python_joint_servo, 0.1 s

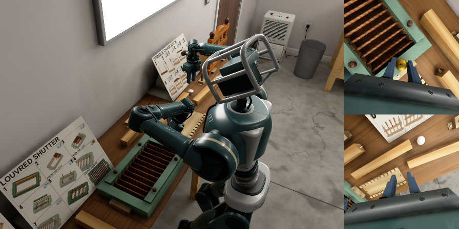R joints 118 76 -108 103 -81 98 -138, 411 -409 187, 0 0 -100, -26 -97 0, 28. L joints 99 -2 -106 108 -101 97 -30, 363 -16 83, 37 31 -88, 64 -76 0, 30. Torso joints 378. Base. Camera -136 908 1075, 35 -70 -63, -88 -47 3
right.servo_j([2.055, 1.322, -1.877, 1.797, -1.422, 1.702, -2.413])
right.gripper.move(0.028)
left.servo_j([1.731, -0.040, -1.847, 1.881, -1.758, 1.684, -0.527])
left.gripper.move(0.030)
torso.move(0.378)
base.move(0.000, 0.000, 0.000)

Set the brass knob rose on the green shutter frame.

right.servo_j([2.054, 1.323, -1.877, 1.798, -1.422, 1.701, -2.414])
left.servo_j([1.725, -0.045, -1.863, 1.880, -1.766, 1.671, -0.519])
left.gripper.move(0.000)
